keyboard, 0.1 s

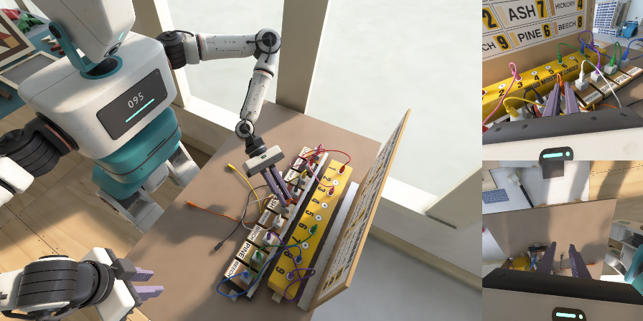R -230 616 115, 19 96 18, -68 0 74, 33. L 110 715 371, 48 44 -76, -85 0 -53, 12. Base. Camera 788, -3 80 60, 100 4 0

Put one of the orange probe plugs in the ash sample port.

L> r3 x11
